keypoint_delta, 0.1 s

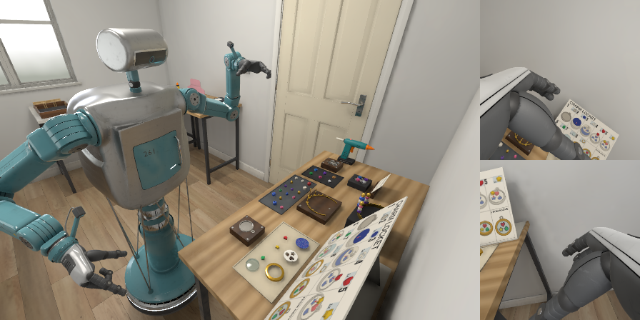R -307 543 367, 73 61 31, 39 0 -92, 72, tips 15 -12 123, 15 105 124, 6 44 74. L 53 139 948, -9 24 -97, -99 2 10, 96, tips 15 12 123, 21 -106 124, 4 -106 125. Base. Camera 636, 0 49 87, 100 0 0

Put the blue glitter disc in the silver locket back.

R501500500498499505501500496t500500500i500500501m500500500 L501500500499500500499501500 B522556486
